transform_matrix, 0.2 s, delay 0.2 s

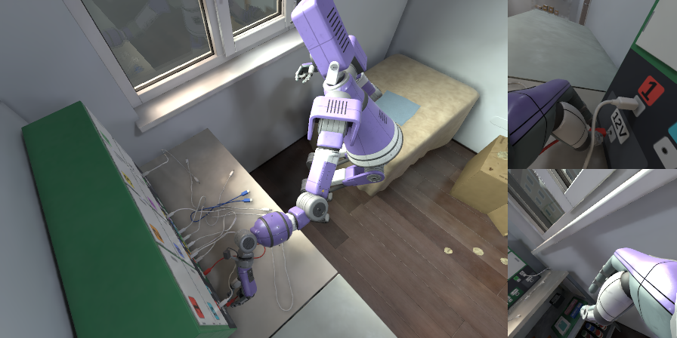R 278 -282 127, 22 91 -36, 97 -24 0, 13, tips 15 27 124, 15 66 125, 6 44 74, -10 41 66. L 296 842 48, 44 65 -62, 86 -51 7, 1, tips 16 -34 125, 16 -55 126, 7 -45 63, -10 -43 55. Base. Camera 135 865 1006, 22 -50 -84, -95 -29 -7
right matrix: 0.088 0.970 0.225 0.278 0.346 -0.241 0.907 -0.282 0.934 -0.002 -0.357 0.127; gripper: 0.013; thumb: 0.015 0.027 0.124; index: 0.015 0.066 0.125; middle: 0.006 0.044 0.074; ring: -0.010 0.041 0.066
left matrix: 0.274 0.855 0.440 0.296 0.564 -0.513 0.646 0.842 0.779 0.072 -0.623 0.048; gripper: 0.001; thumb: 0.016 -0.034 0.125; index: 0.016 -0.055 0.126; middle: 0.007 -0.045 0.063; ring: -0.010 -0.043 0.055
base: 0.000 0.000 0.000

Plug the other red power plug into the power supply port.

right matrix: 0.088 0.970 0.225 0.278 0.346 -0.241 0.907 -0.282 0.934 -0.002 -0.356 0.127; gripper: 0.012; index: 0.015 0.067 0.125; middle: 0.006 0.043 0.074
left matrix: 0.275 0.855 0.441 0.298 0.564 -0.514 0.646 0.847 0.778 0.071 -0.624 0.048; gripper: 0.000; thumb: 0.017 -0.051 0.119; index: 0.019 -0.038 0.120
